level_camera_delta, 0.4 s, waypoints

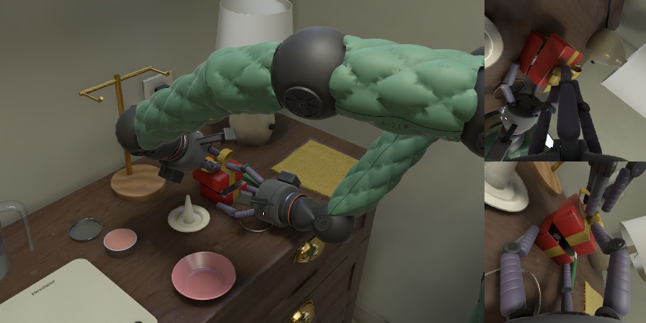R -8 616 828, -74 18 65, -13 -98 12, 83. L -52 555 835, 42 65 64, -55 -38 75, 21. Camera 652, 1 56 83, 100 -2 0

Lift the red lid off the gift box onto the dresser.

R500500500500499500499 L478497519500499499497
